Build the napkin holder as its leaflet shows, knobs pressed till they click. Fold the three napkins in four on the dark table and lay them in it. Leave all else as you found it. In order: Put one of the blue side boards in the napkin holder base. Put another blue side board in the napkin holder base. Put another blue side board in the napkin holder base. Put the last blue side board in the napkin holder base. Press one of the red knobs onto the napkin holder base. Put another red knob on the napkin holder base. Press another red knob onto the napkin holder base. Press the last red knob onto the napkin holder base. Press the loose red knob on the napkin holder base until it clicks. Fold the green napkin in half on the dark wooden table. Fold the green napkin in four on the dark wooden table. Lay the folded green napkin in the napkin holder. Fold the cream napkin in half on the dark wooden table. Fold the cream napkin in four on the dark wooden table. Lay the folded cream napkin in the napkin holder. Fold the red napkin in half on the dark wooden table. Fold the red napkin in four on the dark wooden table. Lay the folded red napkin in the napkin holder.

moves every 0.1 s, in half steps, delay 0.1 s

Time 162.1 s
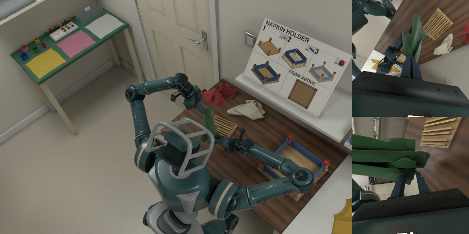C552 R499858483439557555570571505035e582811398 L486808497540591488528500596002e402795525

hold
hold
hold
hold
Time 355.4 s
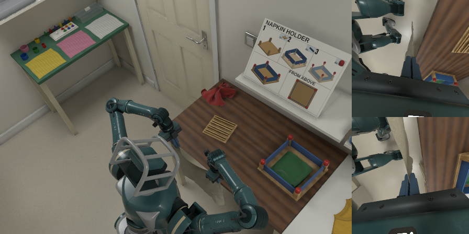C552 R497850423501600500573499568002e524783353 L449850475524594476574499567002e371814523

R500524500498500502500 L498524500
R500514500 L500514500
R500506500 L500506500
R500502500 L500502500
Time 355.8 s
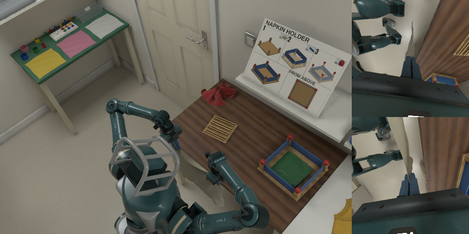C552 R497855423500600499574501568002e526785354 L449855475524594475574499567002e371816523

R500502500
hold
hold
hold
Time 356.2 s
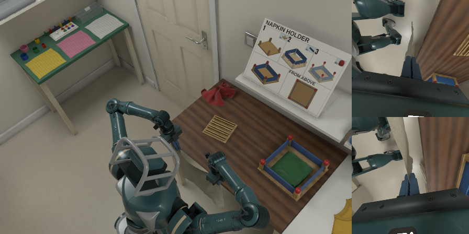C552 R497855423500600500574500568002e526785355 L449855475524594475574499567002e371816523

hold
hold
hold
L500500500498500500500
R502500502 L502502502496500498500
